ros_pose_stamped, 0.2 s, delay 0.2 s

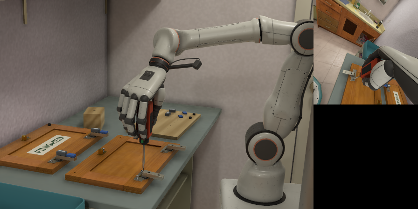R 428 118 959, 3 3 -100, 46 89 3, 35, tips 8 39 175, 30 91 178, 7 99 179, -17 87 173, -40 90 155. Camera 274 1383 1391, 10 -96 -26, -99 -11 3
pose: {position: {x: 0.4283, y: 0.1180, z: 0.9589}, orientation: {x: 0.239, y: 0.971, z: 0.015, w: 0.009}}
gripper: {position: 0.0352}
thumb: {thumb_x: 0.0083, thumb_y: 0.0387, thumb_z: 0.1747}
index: {index_x: 0.0304, index_y: 0.0911, index_z: 0.1782}
middle: {middle_x: 0.0070, middle_y: 0.0993, middle_z: 0.1791}
ring: {ring_x: -0.0173, ring_y: 0.0873, ring_z: 0.1726}
little: {little_x: -0.0395, little_y: 0.0898, little_z: 0.1550}

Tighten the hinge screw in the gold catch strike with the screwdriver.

pose: {position: {x: 0.4286, y: 0.1175, z: 0.9585}, orientation: {x: 0.239, y: 0.971, z: 0.015, w: 0.010}}
gripper: {position: 0.0203}
thumb: {thumb_x: 0.0151, thumb_y: 0.0732, thumb_z: 0.1633}
index: {index_x: 0.0295, index_y: 0.0694, index_z: 0.1706}
middle: {middle_x: 0.0066, middle_y: 0.0838, middle_z: 0.1740}
